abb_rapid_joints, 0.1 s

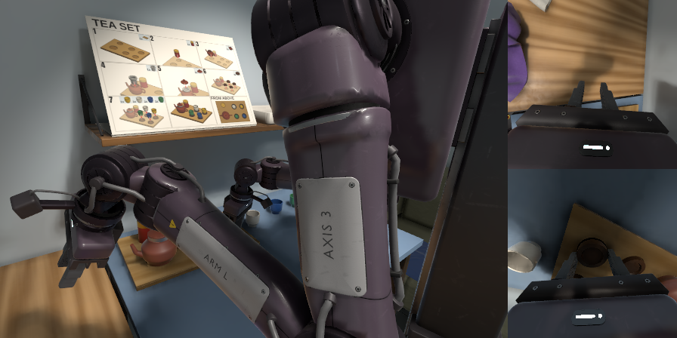R joints -3 4 -14 97 -24 -83 26, 447 -120 38, 17 3 -99, -21 98 0, 57. L joints -21 11 3 131 31 -82 -136, 414 346 190, 45 24 -86, 87 -34 36, 30. Torso joints 805. Base. Camera -45 486 502, 55 -78 -31, -81 -59 5
T_ROB_R: MoveAbsJ [-2.9,4.5,-14.1,97.2,-23.7,-82.8,26.4], vmax, fine, tool0;
T_ROB_R: g_MoveTo 57.2;
T_ROB_L: MoveAbsJ [-21.3,10.8,3.3,131.0,31.4,-81.8,-135.9], vmax, fine, tool0;
T_ROB_L: g_MoveTo 29.5;
Set_torso [805.3];
Set_base [0.0,0.0,0.0];

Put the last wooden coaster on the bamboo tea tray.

T_ROB_R: MoveAbsJ [-2.8,4.7,-14.3,96.6,-23.5,-82.1,26.4], vmax, fine, tool0;
T_ROB_R: g_MoveTo 50.5;
